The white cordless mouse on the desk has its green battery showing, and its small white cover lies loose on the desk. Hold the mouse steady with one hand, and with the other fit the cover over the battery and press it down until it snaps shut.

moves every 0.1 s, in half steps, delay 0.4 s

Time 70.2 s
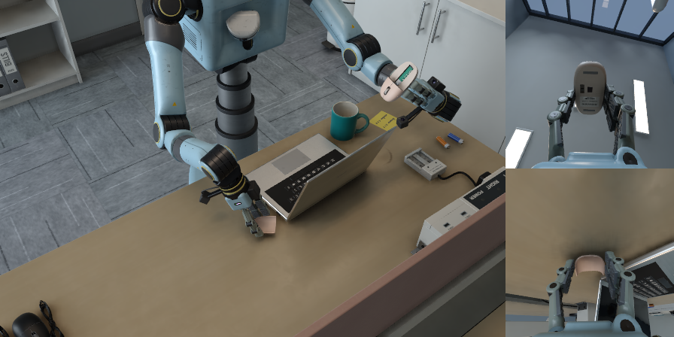C545 R501751456540592494509502600052e439729522 L588676500431438462542508410049e580708586

R462476464458478558500
R460482462461478562500
R460486462463478564500
R462488462463480566500
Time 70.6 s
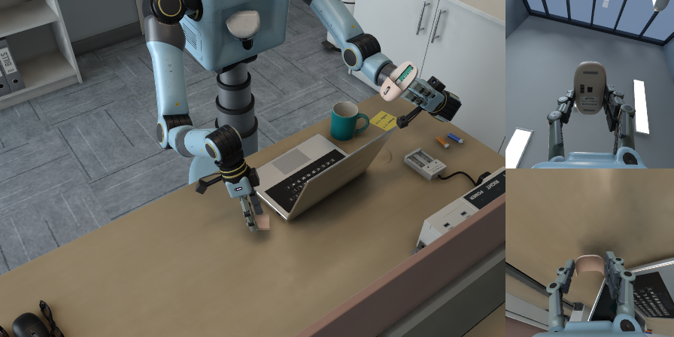C545 R496743451521594472492530595052e445730523 L588675500431438462542508410049e580708586

R462490464465480566500
R462492464467478568500
R462494464469478568500
R464498464471478568500
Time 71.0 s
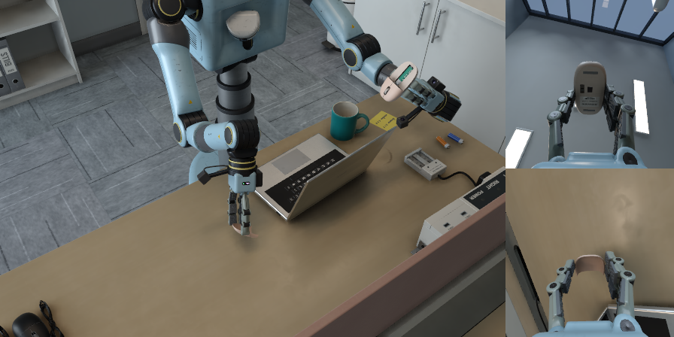C545 R487740442483583446457543579052e456732529 L588676500431438462542508410049e580708586

R466502468473476564500
R468506470477476560500
R474510474482478554500
R478516478488482548500
